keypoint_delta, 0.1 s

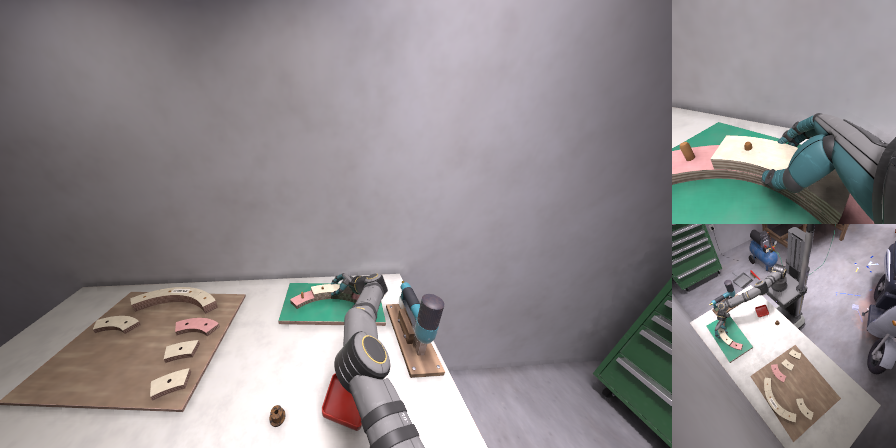R -9 620 688, -70 71 5, 0 -7 100, 38, tips 13 15 104, 18 65 105, 4 65 105. Base. Camera 670, 0 44 90, 100 0 0

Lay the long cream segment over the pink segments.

R500501500500500496500500505t500498500i500501500m500502500 B500500500
